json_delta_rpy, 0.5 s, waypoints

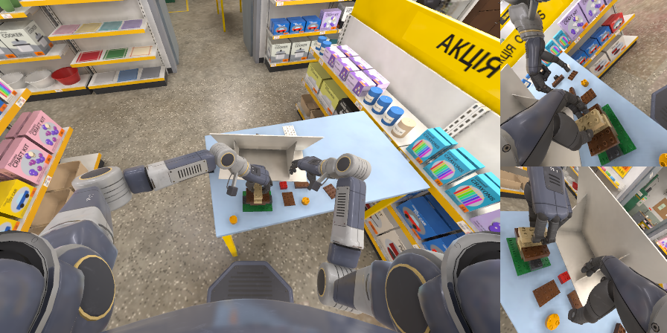R 463 -201 893, 0 0 -100, 82 58 0, 76, tips 15 1 124, 24 92 125, 6 92 125, -10 40 66, -21 39 59. L 425 -32 872, 0 0 -100, -3 100 0, 25, tips 14 -26 124, 24 -66 125, 5 -66 125, -10 -43 56, -22 -42 51. Base. Head 0 56. Camera 105 0 1513, 56 0 -83, 0 -100 0

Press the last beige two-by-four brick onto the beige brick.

{"right": {"position": {"x": -0.1, "y": 0.2, "z": 0.0}, "rotation": {"roll": -0.1, "pitch": 0.0, "yaw": 0.0}, "thumb": {"thumb_x": 0.1, "thumb_y": -0.1, "thumb_z": 0.0}, "index": {"index_x": 0.0, "index_y": -0.1, "index_z": 0.0}, "middle": {"middle_x": 0.0, "middle_y": 0.4, "middle_z": 0.0}, "ring": {"ring_x": -0.1, "ring_y": 0.0, "ring_z": -0.7}, "little": {"little_x": 0.2, "little_y": 0.0, "little_z": 0.1}}, "left": {"position": {"x": -1.2, "y": 0.9, "z": -17.6}, "rotation": {"roll": 0.0, "pitch": 0.2, "yaw": 0.4}, "grip": 0.11, "thumb": {"thumb_x": 4.3, "thumb_y": -35.1, "thumb_z": -14.1}, "index": {"index_x": -2.9, "index_y": 17.1, "index_z": -6.0}, "middle": {"middle_x": 0.0, "middle_y": 17.5, "middle_z": -8.4}, "ring": {"ring_x": -0.2, "ring_y": -0.3, "ring_z": 0.0}, "little": {"little_x": 0.6, "little_y": 0.8, "little_z": 0.6}}}
